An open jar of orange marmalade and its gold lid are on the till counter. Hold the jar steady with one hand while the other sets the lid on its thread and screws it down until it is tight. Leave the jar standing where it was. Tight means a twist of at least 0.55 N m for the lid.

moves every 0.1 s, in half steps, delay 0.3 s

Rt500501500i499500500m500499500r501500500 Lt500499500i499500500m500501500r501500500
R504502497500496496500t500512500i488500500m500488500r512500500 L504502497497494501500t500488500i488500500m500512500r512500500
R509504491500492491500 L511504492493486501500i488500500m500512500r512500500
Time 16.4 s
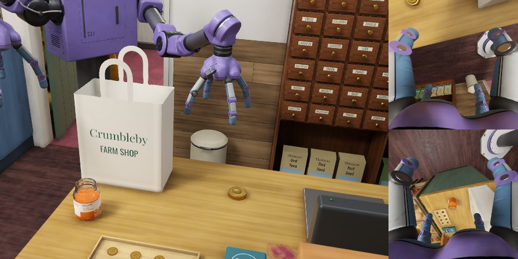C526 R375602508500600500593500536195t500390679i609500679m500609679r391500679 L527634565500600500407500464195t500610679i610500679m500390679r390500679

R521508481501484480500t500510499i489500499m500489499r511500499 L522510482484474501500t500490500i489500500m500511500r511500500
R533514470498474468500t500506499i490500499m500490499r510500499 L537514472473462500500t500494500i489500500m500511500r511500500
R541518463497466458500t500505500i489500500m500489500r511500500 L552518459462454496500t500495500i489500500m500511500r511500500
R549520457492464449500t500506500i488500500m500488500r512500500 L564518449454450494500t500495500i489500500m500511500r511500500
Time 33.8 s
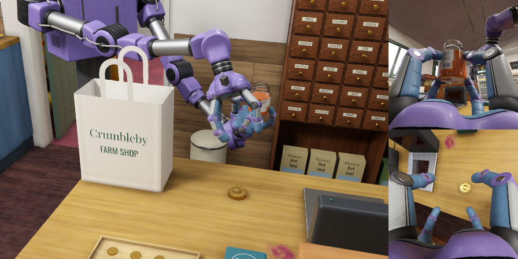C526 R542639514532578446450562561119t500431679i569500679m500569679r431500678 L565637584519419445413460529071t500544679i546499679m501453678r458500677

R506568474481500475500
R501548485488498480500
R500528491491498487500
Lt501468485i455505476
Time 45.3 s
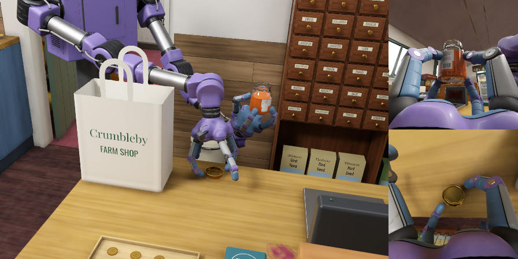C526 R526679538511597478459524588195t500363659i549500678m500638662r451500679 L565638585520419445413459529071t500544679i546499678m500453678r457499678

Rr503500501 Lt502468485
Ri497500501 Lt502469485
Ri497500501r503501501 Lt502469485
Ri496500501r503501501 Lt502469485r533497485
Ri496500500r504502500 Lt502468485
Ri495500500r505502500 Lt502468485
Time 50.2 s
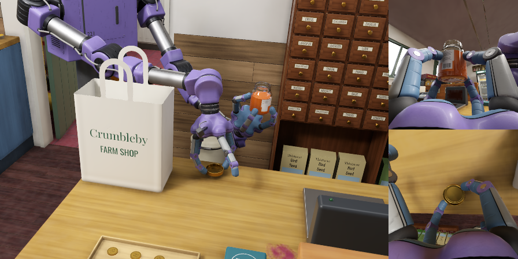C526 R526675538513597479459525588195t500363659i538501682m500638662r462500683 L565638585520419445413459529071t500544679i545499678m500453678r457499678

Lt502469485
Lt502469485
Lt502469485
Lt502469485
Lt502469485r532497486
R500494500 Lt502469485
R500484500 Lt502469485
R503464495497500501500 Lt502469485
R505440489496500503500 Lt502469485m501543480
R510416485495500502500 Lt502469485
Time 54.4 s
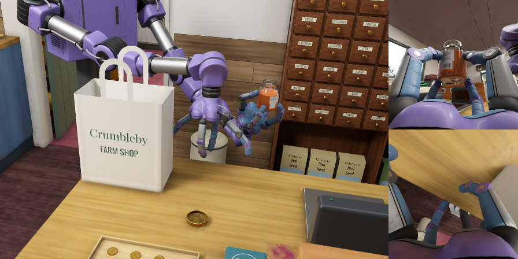C526 R518666544498599486406503533195t500363659i532501681m500638662r467501681 L573637591523419446412460524071t500544679i545499678m500453678r457499678

R499512488496498500500 Lt502469485
R500508496497498501500 Lt502469485
L500498500t502469485
R500500500 Lt502469485
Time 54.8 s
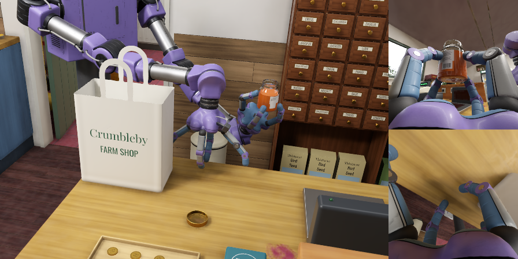C526 R517673541497598483404501527195t500363659i532501681m500638662r467501681 L573637591523419446412460524071t500544679i545499678m500453678r457499678

Lt502469485
Lt502469485
Lt502469485
Lt502469485
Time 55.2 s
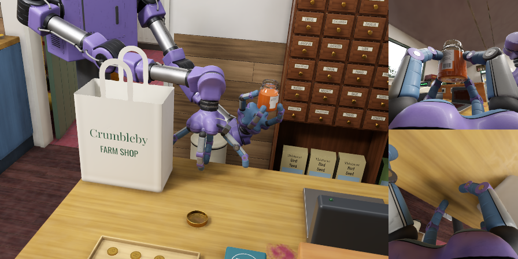C526 R517674540496598482403501526195t500363659i532501681m500638662r467501681 L573637591523419446412460524071t500544679i545499678m500453678r457499678

R499500497498500499500 Lt502469485
R498500495496500500500 Lt502469485
R498500495 Lt502469485m501542480
R499500493497498501500 Lt502469485
R499500493497498501500 Lt502469485
R499498493496498500500 Lt502469485
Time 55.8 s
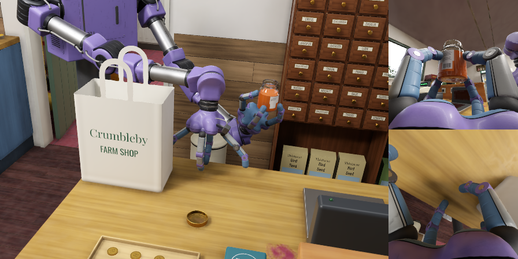C526 R517674540497598480403502526195t500363659i532501681m500638662r467501681 L573637591523419446412460524071t500544679i545499678m500453678r457499678

R500496491 Lt502469485
R500498491498502499500 Lt502469485
R501496489496502498500 Lt502469485
R501496489496502498500 Lt502469485
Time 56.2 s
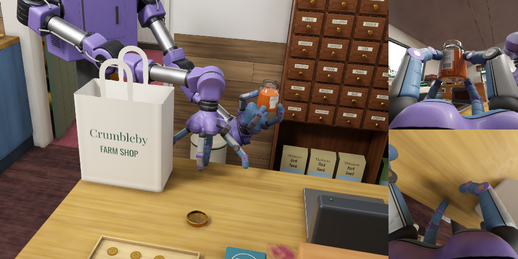C526 R517674538497597478403502524195t500363659i532501681m500638662r467501681 L573637591523419446412460524071t500544679i545499678m500453678r457499678

R501496489496502498500 Lt502469485
R499498488496502498500 Lt502469485
R501496489 Lt502469485
R501496489496502498500 Lt502469485
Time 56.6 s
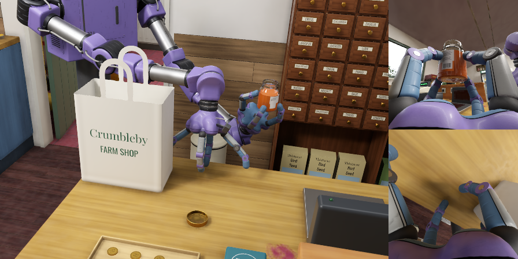C526 R517673536497597476403504526195t500363659i532501681m500638662r467501681 L573637591523419446412460524071t500544679i545499678m500453678r457499678

R502496487 Lt502469485
R498500490497502496500 Lt502469485
R499496488 Lt502469485
R498498490496502498500 Lt502469485
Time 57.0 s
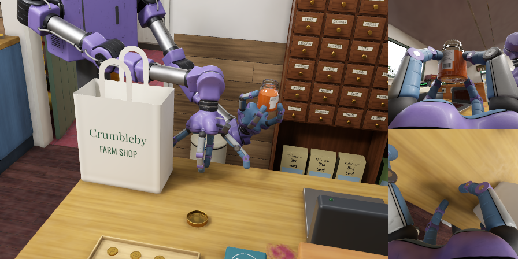C526 R517672533498596474404506527195t500363659i532501681m500638662r467501681 L573637591523419446412460524071t500544679i545499678m500453678r457499678

R502494487 Lt502469485
R500498491496502498500 Lt502469485
R501496489 Lt502469485
R500498491496502498500 Lt502469485
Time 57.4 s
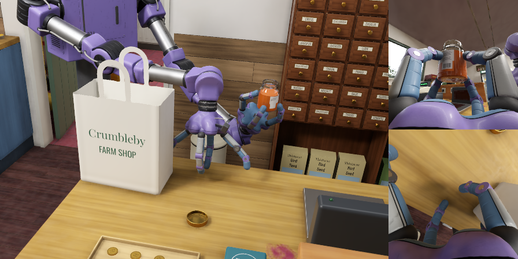C526 R517672531499596472404508528195t500363659i532501681m500638662r467501681 L573637591523419446412460524071t500544679i545499678m500453678r457499678

R499496488 Lt502469485
R498498490498502499500 Lt502469485
R499496488496502498500 Lt502469485
R501496489496502498500 Lt502469485
